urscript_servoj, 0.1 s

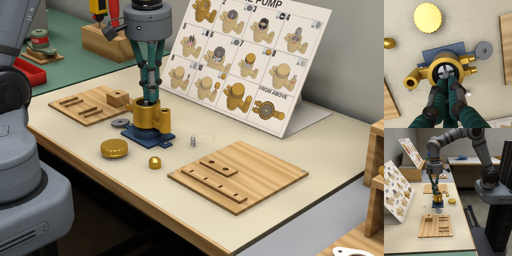R joints -61 63 19 99 -20 73 -51, 487 124 97, 1 0 -100, -48 88 0, 5. Torso joints 631. Camera -300 -847 633, 61 65 -44, 73 -69 -1
servoj([-1.0625, 1.1003, 0.3266, 1.7259, -0.3531, 1.2727, -0.8925])
rq_move(245)
set_torso([0.631])

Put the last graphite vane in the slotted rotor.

rq_move(217)
